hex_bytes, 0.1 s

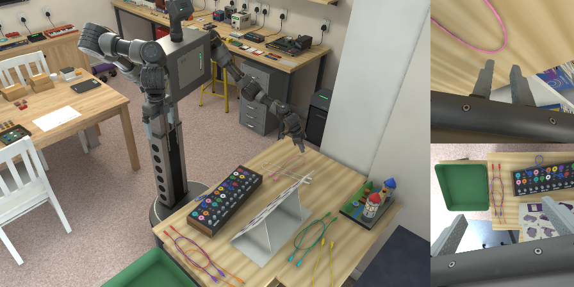R -219 727 1026, 0 100 0, 56 0 83, 110. L 500 1259 1539, 41 91 -10, 24 0 97, 25. Base. Camera 2115, -1 62 79, 100 2 0

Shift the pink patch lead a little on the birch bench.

80080080080080080000082280B85A800800800C68800800800
